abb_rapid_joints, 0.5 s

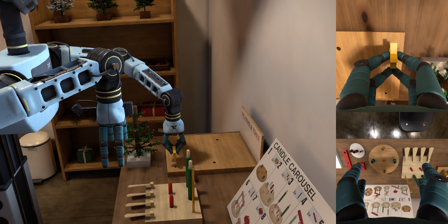R joints 143 79 -126 122 106 -99 -49, 376 -328 356, 0 0 -100, 0 100 0, 112, tips 19 -66 131, 19 66 131, -19 66 131, -19 -66 131. L joints 83 16 -109 65 -87 68 -131, 549 89 103, 0 -1 -100, -100 0 0, 6, tips 18 13 130, 19 -9 130, -19 -4 130, -19 6 130. Torso joints 786. Base. Camera 489 -1039 752, 3 92 -39, 100 -6 -5
T_ROB_R: MoveAbsJ [143.0,79.2,-126.4,121.6,105.9,-98.8,-49.4], vmax, fine, tool0;
T_ROB_R: g_MoveTo 111.7;
T_ROB_R: Set_thumb [18.6,-65.9,131.2];
T_ROB_R: Set_index [18.6,65.7,131.2];
T_ROB_R: Set_middle [-18.6,65.7,131.2];
T_ROB_R: Set_ring [-18.6,-65.7,131.2];
T_ROB_L: MoveAbsJ [83.5,16.3,-109.0,64.8,-86.9,68.0,-131.1], vmax, fine, tool0;
T_ROB_L: g_MoveTo 6.0;
T_ROB_L: Set_thumb [18.5,13.2,130.4];
T_ROB_L: Set_index [18.6,-9.0,130.4];
T_ROB_L: Set_middle [-18.6,-4.4,130.4];
T_ROB_L: Set_ring [-18.6,5.8,130.3];
Set_torso [785.9];
Set_base [0.0,0.0,0.0];

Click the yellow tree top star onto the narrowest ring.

T_ROB_L: MoveAbsJ [96.0,21.1,-103.0,73.5,-81.3,80.9,-128.9], vmax, fine, tool0;
T_ROB_L: g_MoveTo 0.0;
T_ROB_L: Set_thumb [18.4,-2.0,123.9];
T_ROB_L: Set_index [18.6,13.9,117.8];
T_ROB_L: Set_middle [-18.6,16.8,116.8];
T_ROB_L: Set_ring [-18.6,-15.1,117.5];
